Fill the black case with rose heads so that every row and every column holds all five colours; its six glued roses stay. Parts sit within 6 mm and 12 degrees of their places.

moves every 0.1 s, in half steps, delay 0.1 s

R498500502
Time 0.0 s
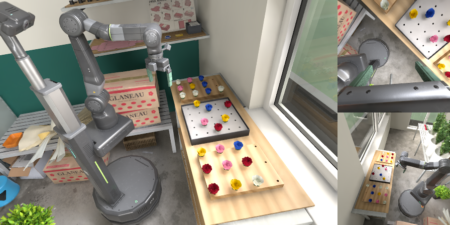C537 R472613462500600500582500443110e384535484

B500496496
B501485486
B503470472
B503457460
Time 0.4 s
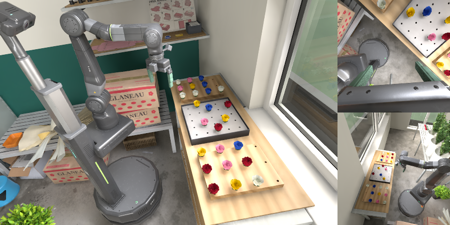C537 R476612455500600500579500439110e390535480

R506502495 B503448451
B503443446
B503442445
B503446448
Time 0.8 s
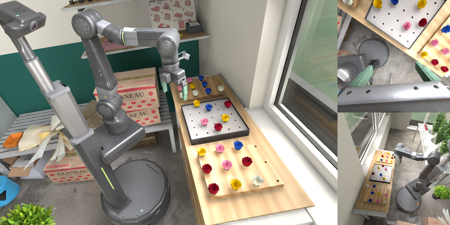C537 R491613427500600500570500429110e406535467

B503453455
B502464466
B501478479
hold
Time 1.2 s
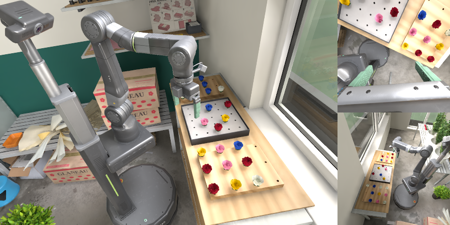C537 R501613401500600500561500421110e423535450

hold
R498498504
hold
hold
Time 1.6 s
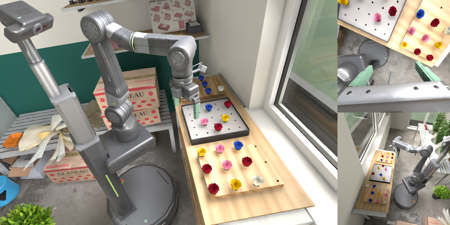C537 R500613401500600500560500420110e424535448

hold
hold
R500500500500500500460
R505510486502496498460
R511524467502492498460
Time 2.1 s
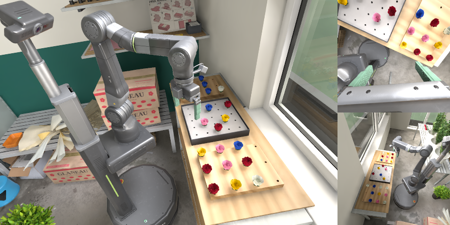C537 R501613400500600500560500420110e424535448

R517536448502490498500
R522544434502490496500
R525550427502492496463
R525552425502492496500
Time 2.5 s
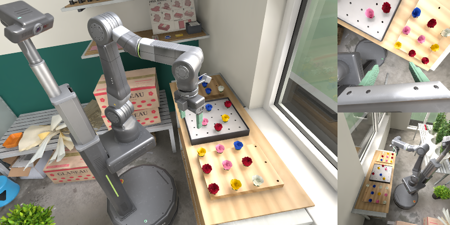C537 R505622387502600503566501425070e436538439

R525552425502490496500
R525552425502490496500
R523552426502490498500
R525552425502492496500
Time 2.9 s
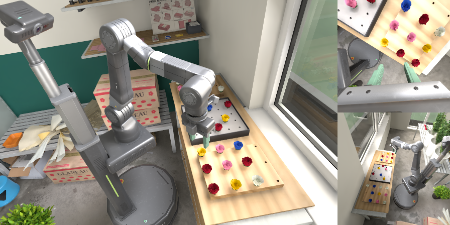C537 R511634370504600505572501430052e449544427

R525554425502492496500
R523556428502490496500
R520558438502490496500
R517558450502492496500
